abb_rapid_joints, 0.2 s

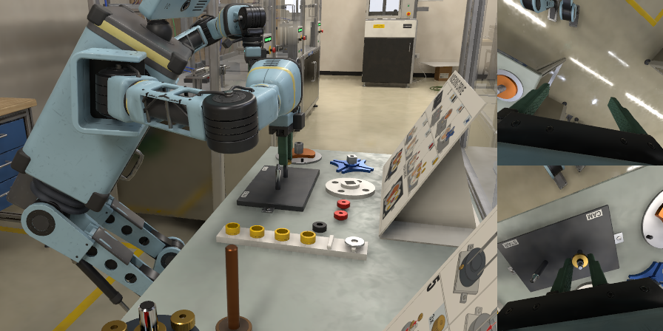R joints 118 48 -78 119 -90 98 -86, 457 -206 64, 2 0 -100, 41 91 1, 28. L joints 151 59 -95 124 -68 98 -115, 406 261 176, 0 1 -100, 0 100 1, 110. Torso joints 309. Base. Camera 310 -1319 422, 5 95 -32, 100 -5 -1
T_ROB_R: MoveAbsJ [117.8,48.5,-77.8,119.1,-90.4,98.3,-85.8], vmax, fine, tool0;
T_ROB_R: g_MoveTo 28.5;
T_ROB_L: MoveAbsJ [151.0,59.2,-94.8,123.6,-67.9,98.3,-114.6], vmax, fine, tool0;
T_ROB_L: g_MoveTo 110.0;
Set_torso [308.8];
Set_base [0.0,0.0,0.0];

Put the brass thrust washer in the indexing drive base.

T_ROB_R: MoveAbsJ [115.3,48.7,-79.0,119.2,-93.4,96.4,-86.2], vmax, fine, tool0;
T_ROB_R: g_MoveTo 18.1;
Set_base [0.0,-0.1,0.0];
